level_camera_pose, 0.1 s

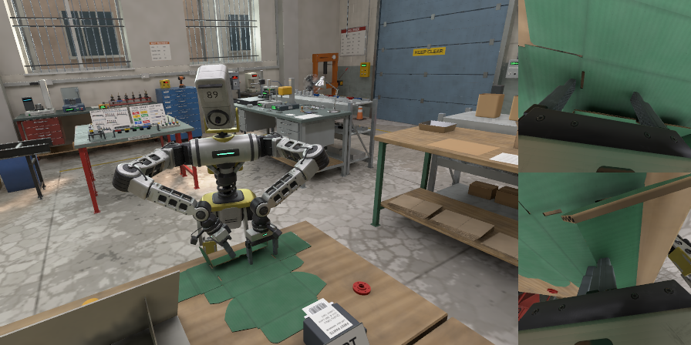R -139 684 988, 45 90 -1, -48 25 84, 0. L -21 706 999, 0 100 -1, -87 0 -49, 100. Base. Camera 1541, -2 34 94, 100 5 0
R465671497545590499452525584000 L495677500500600499413500451100 B500500500

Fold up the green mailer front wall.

R464669498541591501452521585000 L495679500500600500413500451100
